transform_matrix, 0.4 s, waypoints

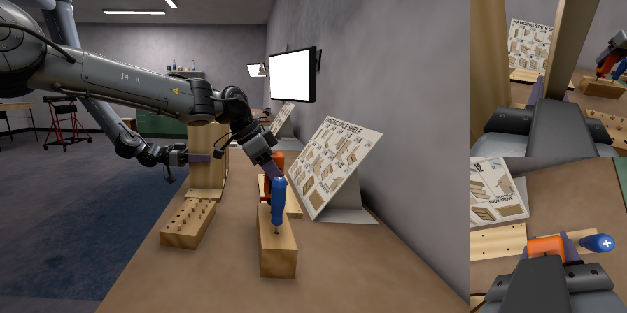R 596 -262 1023, 55 -21 -81, -34 -94 1, 46. L 485 47 997, 93 -37 1, -37 -93 0, 22. Base. Camera 333 -717 1227, 30 91 -28, 95 -31 2
right matrix: 0.761 -0.344 0.551 0.596 -0.275 -0.939 -0.206 -0.262 0.588 0.005 -0.809 1.023; gripper: 0.046
left matrix: -0.008 -0.374 0.928 0.485 -0.001 -0.928 -0.374 0.047 1.000 -0.004 0.007 0.997; gripper: 0.022
base: 0.000 0.000 0.000

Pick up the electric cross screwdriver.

right matrix: 0.761 -0.344 0.549 0.596 -0.275 -0.939 -0.208 -0.260 0.587 0.007 -0.809 1.071; gripper: 0.036
left matrix: -0.013 -0.371 0.928 0.486 -0.002 -0.929 -0.371 0.048 1.000 -0.007 0.011 0.997; gripper: 0.000
